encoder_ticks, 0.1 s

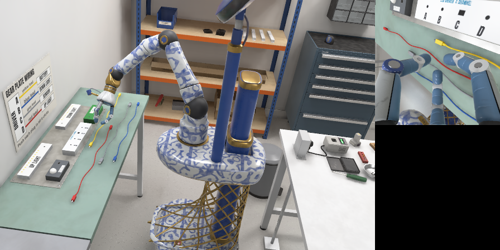R joints 47 37 34 107 32 48 65, 529 6 952, 19 66 -73, -21 -70 -68, 24, tips 0 -21 146, 17 10 146, -17 10 146. Torso joints 528. Base. Camera 44 1389 1895, 3 -84 -55, -99 -9 9
2587,2465,2439,3263,2416,2597,2787,24,0,-21,146,17,10,146,-17,10,146,528,0,0,2048

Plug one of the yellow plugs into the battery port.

2566,2499,2437,3272,2423,2549,2772,25,0,-20,146,18,10,146,-17,10,146,528,0,0,2048
